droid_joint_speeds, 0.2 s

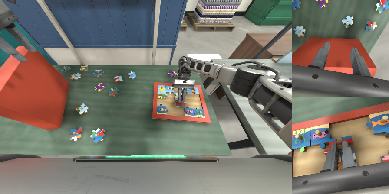R joints 67 23 -94 48 -75 105 -151, 404 -204 48, -71 5 -71, 6 100 0, 10. L joints 123 72 -107 96 -78 103 -61, 409 400 344, 0 0 -100, -100 -7 0, 44. Torso joints 474. Base. Head 0 57. Camera 110 0 534, 55 0 -84, 0 -100 0

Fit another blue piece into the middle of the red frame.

[-0.02, -0.07, -0.02, -0.11, -0.03, 0.00, -0.09, 1.00, 0.00, 0.00, 0.00, 0.00, 0.00, 0.00, 0.00, 0.60, 0.000, 0.000, 0.000, 0.00, 0.00, 0.00]
